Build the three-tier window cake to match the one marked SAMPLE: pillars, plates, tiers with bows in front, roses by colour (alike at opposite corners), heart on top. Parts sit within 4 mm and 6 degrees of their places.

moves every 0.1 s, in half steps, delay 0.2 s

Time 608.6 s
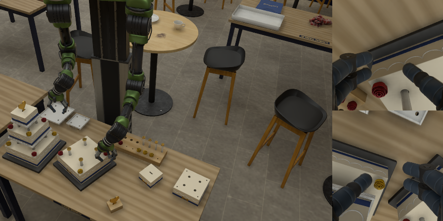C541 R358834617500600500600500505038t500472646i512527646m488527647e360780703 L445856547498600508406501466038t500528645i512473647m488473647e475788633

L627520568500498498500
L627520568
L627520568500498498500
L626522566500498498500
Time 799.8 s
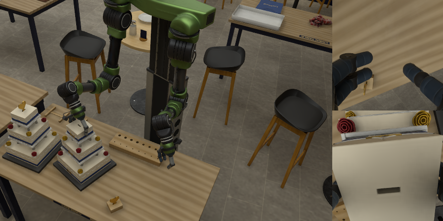C541 R403812559498600500425499566099t500442645i512558647m488559647e435786639 L522814509500600500553500415038t500528645i512473646m488473647e536788601

Rt500491500i500508500m500507500
Rt500488500i500511500m500511500
hold
hold
R501498502
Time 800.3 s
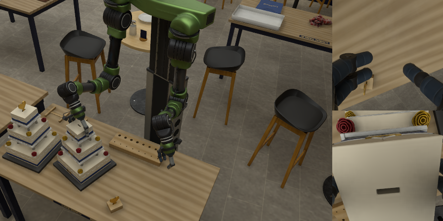C541 R403812559498600500425499566122t500430645i512569647m488569647e435786639 L522814509500600500553500415038t500528645i512473646m488473647e536788601

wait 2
R501486502 L489506499t500496500i500504500m500505500
R501470502 L476514496
R501448504500502500500 L453530490t500496500i500504500m500504500
R500434510499502498500 L431542482
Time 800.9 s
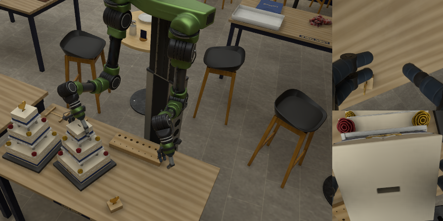C541 R404811559498600500425499566124t500429645i512570647m488570647e435786639 L520815509500600500553500415033t500525645i512476646m488477647e536788601

R499434534497508497500 L407558475500502500500t500495499i500504499m500504499
R499446565495512494500 L391568471t500499500i500501500m500501500
R496464602493520495500 L382574470t500497499i500503499m500503499
R493480627495524497500 L378576471498502501500t500502501i500499501m500498501
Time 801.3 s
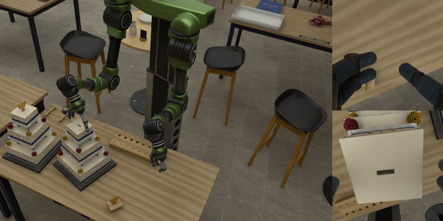C541 R403801563500600499428501569124t500429645i512570647m488570647e434786639 L507824505500600500553500415025t500522645i512479646m488480646e536789595

R487496642497528497500 L375576471
R483510646499530498500 L377576469
R472526642502534499500 L375578468500502503500m500499500
R462540637506536501500 L377580467
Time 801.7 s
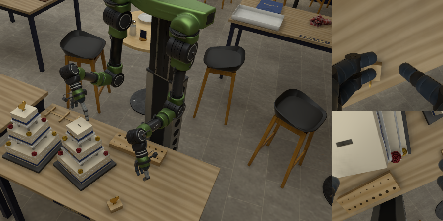C541 R402799584501600495438504578124t500429645i512570647m488570647e442789653 L488836500501600500552500415028t500523645i512478647m488478647e529789584

R453550632507536499500 L378582468501502502500
R449556627508536501500 L382582470
R450556616508534501500 L396582474498502501500
R454552602507532502500 L413578479498502501500
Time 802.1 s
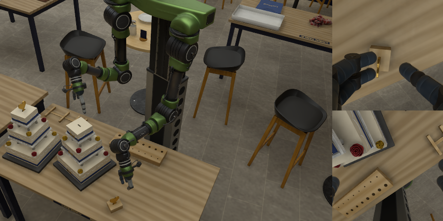C541 R395806605501600497454503589124t500429645i512570647m488570647e453789661 L468849494500600501552500414029t500523646i512478647m488478647e518787572

R464540579506526501500 L442566486
R473528558504518502500 L468552493
R484516534 L487532497
hold
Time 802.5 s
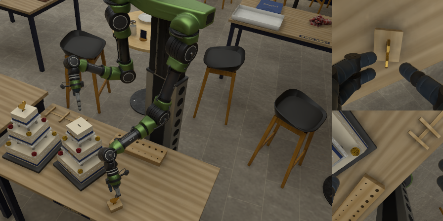C541 R388813618501600500468501595124t500429645i512570647m488570647e458788662 L457861491500600500551500414029t500523646i512478647m488478647e508783564

R498502507501502502500
L501502502
R501500502
hold
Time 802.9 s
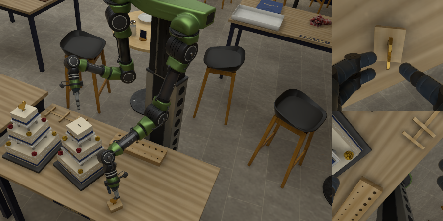C541 R387814621500600501470500596124t500429645i512570647m488570647e459788662 L456863491500600500551500414029t500523646i512478647m488478647e507782564

hold
L506504501
L508514501
L511528501
L508540501500498500500
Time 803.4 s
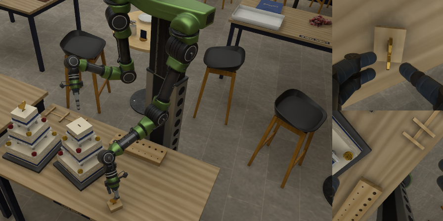C541 R387814620500600501470499596124t500429645i512570647m488570647e459788662 L457864491500600500551500414029t500523646i512478647m488478647e507782564

L506544501
L501542502
L501536502
L501526502
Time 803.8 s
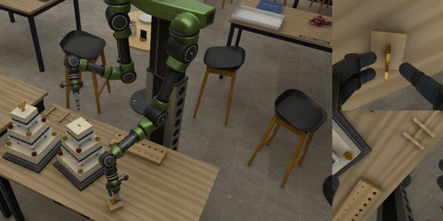C541 R387814620500600501470499596124t500429645i512570647m488570647e459788662 L458870491500600500552500414029t500523646i512478647m488478647e506781562

L501516502
hold
hold
hold
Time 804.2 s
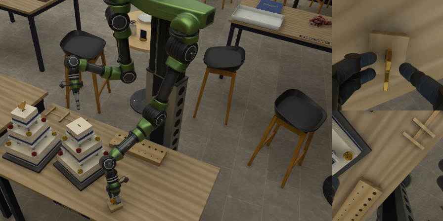C541 R387814620500600501470499596124t500429645i512570647m488570647e459788662 L457874491500600500552500414029t500523646i512478647m488478647e504781561

hold
Lt500495500i500506500m500505500
hold
Lt500495500i500506500m500505500
Lt500495500i500506500m500505500
Lt500495500i500506500m500505500
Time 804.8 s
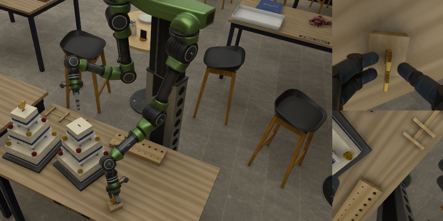C541 R387814620500600501470499596124t500429645i512570647m488570647e459788662 L457874491500600500552500414020t500519646i512483647m488482647e504781561

Lt500495500i500506500m500505500
Lt500495500i500506500m500505500
Lt500495500i500506500m500505500
Lt500495500i500506500m500506500
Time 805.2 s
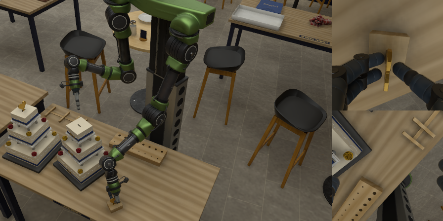C541 R387814620500600501470499596124t500429645i512570647m488570647e459788662 L457874491500600500552500414009t500514646i512489647m488487647e504781561

Lt500497500i500502500m500506500
Lt500498499i500503499m500501499
Lt500494497i500506497m500503498
Lt500490495i500509496m500506497
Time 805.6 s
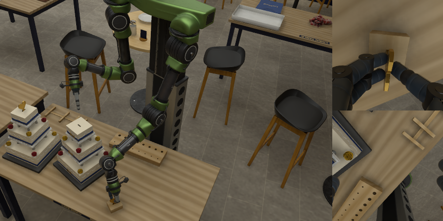C541 R387814620500600501470499596124t500429645i512570647m488570647e459788662 L457874491500600500552500414002t500511646i512492648m488491648e504781561

Lt500488494i500510495m500509496
L501492502t500489495
L501480502
L501466502
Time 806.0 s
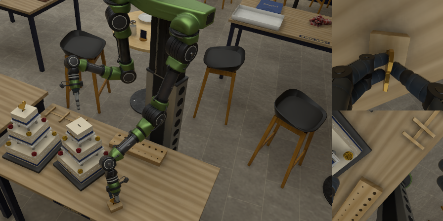C541 R387814620500600501470499596124t500429645i512570647m488570647e459788662 L457874491500600500552500414000t500509645i512493647m488491647e504781561

L501454502
L496436508500504500500
L488418517500510500500
L478400533502518499500
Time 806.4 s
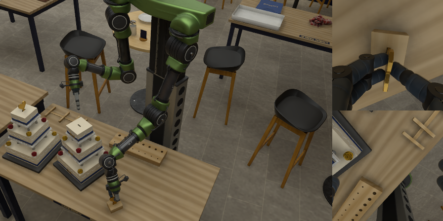C541 R387814620500600501470499596124t500429645i512570647m488570647e459788662 L457869491500600500552500414000t500509645i512493647m488491647e507782563

L466388546502526499500
L457380558502532499500
L449378567502538499500
L446378573502540499500
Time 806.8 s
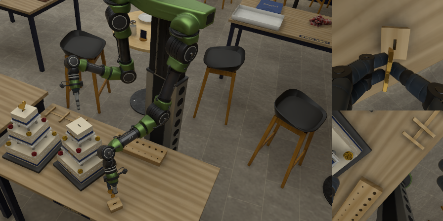C541 R387814620500600501470499596124t500429645i512570647m488570647e459788662 L453854496500600500543500410000t500509645i512493647m488491647e510785569

L446382576503542497500
L444384577504542499500
L441386579504544499500
L441386579503544500500
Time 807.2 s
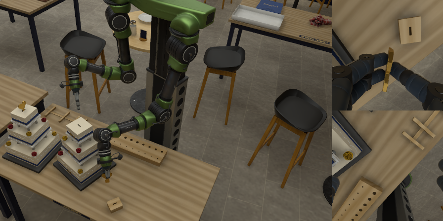C541 R387814620500600501470499596124t500429645i512570647m488570647e459788662 L445835507501600500522500403000t500509645i512493647m488491647e511785574

L439388581503544500500
L438388582503544500500
L436390583504544499500
L436392586504546499500
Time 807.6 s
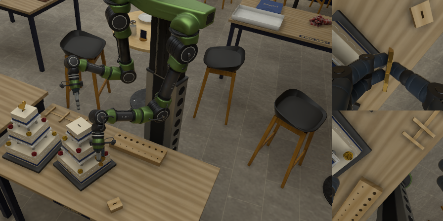C541 R387814620500600501470499596124t500429645i512570647m488570647e459788662 L435817520502600501499501400000t500509645i512493647m488491647e507785575

L433396586503546500500
L433400589503548500500
L430406591503548500500
L427418596504550499500
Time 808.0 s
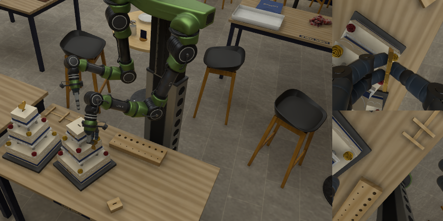C541 R387814620500600501470499596124t500429645i512570647m488570647e459788662 L425800533503600502474503403000t500509645i512493647m488491647e499782576

L422436600504550499500
L422460597506548501500
L429484590506544501500
L445504571504534502500
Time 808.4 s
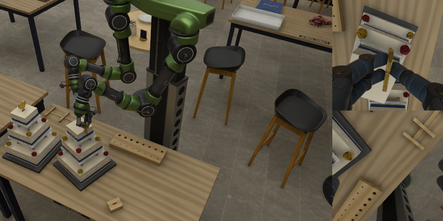C541 R387814621500600501470499596124t500429645i512570647m488570647e459788662 L413788548504600503449505414000t500509645i512493647m488491647e489778578

L466518546504520502500
L485522525
L496516508501504502500
L501508504501502502500
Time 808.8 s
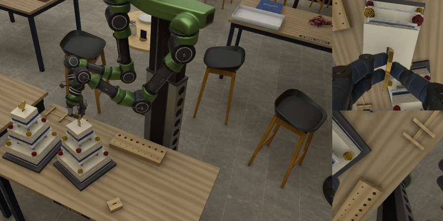C541 R387814621500600501470499596124t500429645i512570647m488570647e459788662 L403788559505600504435506424000t500509645i512493647m488491647e486776581

L503502500
hold
hold
hold
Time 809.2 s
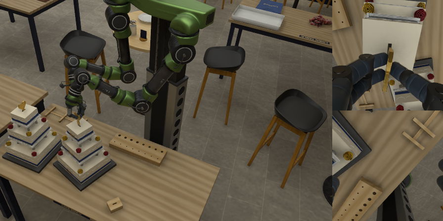C541 R387814621500600501470499596124t500429645i512570647m488570647e459788662 L403790560504600505434506425000t500509645i512493647m488491647e486777581

hold
L504498499
L506498498
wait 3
L506500501500496500500
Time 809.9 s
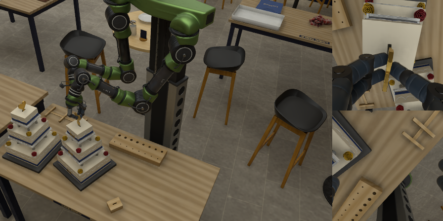C541 R387814621500600501470499596124t500429645i512570647m488570647e459788662 L403790559504600505434506425000t500509645i512493647m488491647e486777581

L508502501498492501500
L508504501498490501500
L507502502500492503500
hold
L503500500
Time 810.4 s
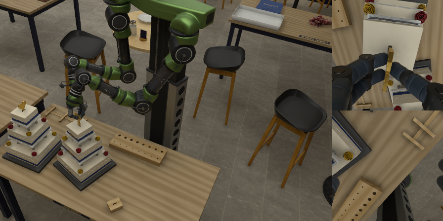C541 R387814621500600501470499596124t500429645i512570647m488570647e459788662 L404791559503600505437506422000t500509645i512493647m488491647e487777581

L503500500500498500500
hold
hold
L503498500
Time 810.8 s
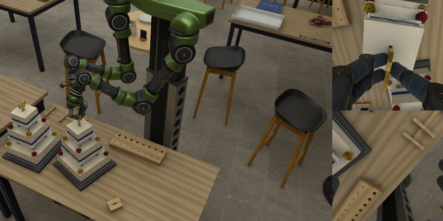C541 R387814621500600501470499596124t500429645i512570647m488570647e459788662 L404791559503600505438506422000t500509645i512493647m488491647e487777581

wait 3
L503504500
L503508500
L503514500
L503514500
hold
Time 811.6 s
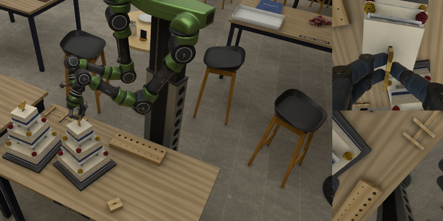C541 R387814621500600501470499596124t500429645i512570647m488570647e459788662 L404792559503600505438506422000t500509645i512493647m488491647e488778581

hold
hold
hold
L503506500t500491496m500509496
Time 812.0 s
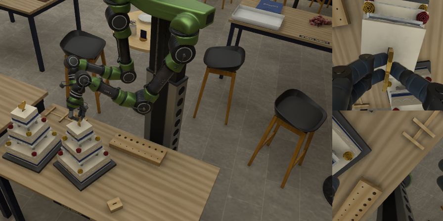C541 R387814621500600501470499596124t500429645i512570647m488570647e459788662 L404793559503600505438506422000t500509645i512493647m488491647e488778581

L503514500
L503518500
L503518500
hold
hold
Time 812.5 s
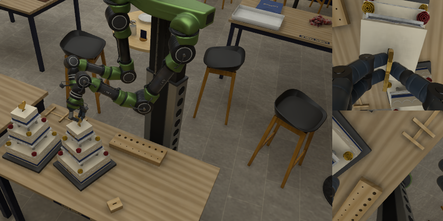C541 R387814621500600501470499596124t500429645i512570647m488570647e459788662 L404795559503600505438506422000t500510645i512493647m488492646e489778582

hold
hold
Lt500493497i500507497m500507497
Lt500498499i500502499m500502499
Lt500501500i500499500m500499500
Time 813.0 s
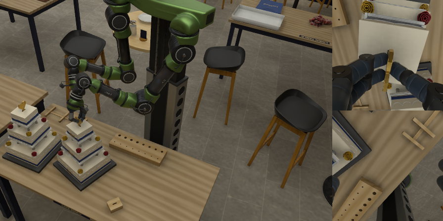C541 R387814621500600501470499596124t500429645i512570647m488570647e459788662 L404797559503600505438506422000t500510645i512493647m488492646e489779582

Lt500502500i500498500m500498500
Lt500503500i500497500m500497500
Lt500504500i500496500m500496500
Lt500511500i500487500m500489500
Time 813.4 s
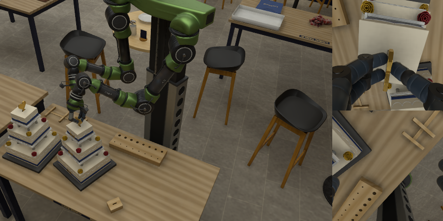C541 R387814621500600501470499596124t500429645i512570647m488570647e459788662 L404797559503600505438506422005t500512645i512491647m488490647e489779582

Lm500490500
hold
hold
hold
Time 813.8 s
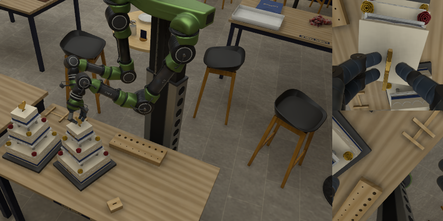C541 R387814621500600501470499596124t500429645i512570647m488570647e459788662 L404797559503600505438506422025t500522645i512480647m488480647e489779582

L503484500t500501500i500499499m500498500
L506468501
L510450502i500499500
L519440505
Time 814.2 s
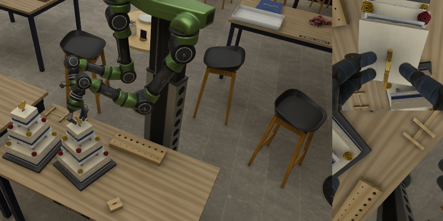C541 R387814621500600501470499596124t500429645i512570647m488570647e459788662 L404796559503600505438506422029t500523645i512478647m488478647e489778581

L547444510
L579456518
L614472525
L636482530
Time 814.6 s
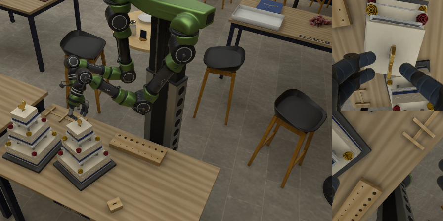C541 R387814621500600501470500596124t500429645i512570647m488570647e459788662 L407787560503600505438505421030t500524645i512477647m488477647e489779582

L649488533
L650492535
L642496531
L627498528
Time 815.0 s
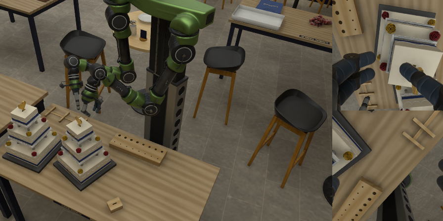C541 R387814621500600501470500596124t500429645i512570647m488570647e459788662 L428784565502600504438505422030t500524645i512477647m488477647e504785584

L600500521
L574500517
L544500510
hold
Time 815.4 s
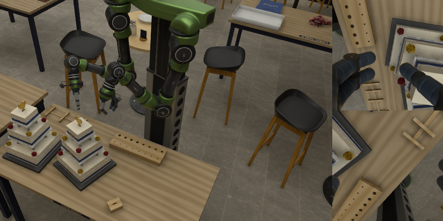C541 R387814621500600501470499596124t500429645i512570647m488570647e459788662 L447784569502600505438505422030t500524645i512477647m488477647e518788586

hold
hold
hold
hold
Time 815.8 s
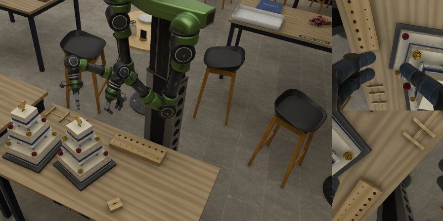C541 R387814620500600501470499596124t500429645i512570647m488570647e459788662 L450784570503600505438506422030t500524645i512477647m488477647e520788587

hold
L503500503
hold
hold
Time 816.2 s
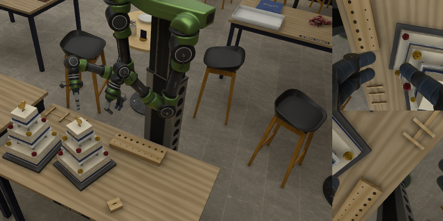C541 R387814620500600501470499596124t500429645i512570647m488570647e459788662 L450784570503600505438506422030t500524645i512477647m488477647e520788587

hold
hold
hold
hold
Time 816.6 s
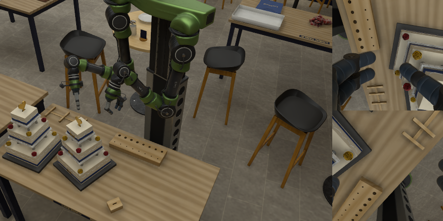C541 R387814620500600501470499596124t500429645i512570647m488570647e459788662 L450784570503600505438506422030t500524645i512477647m488477647e520788587

done
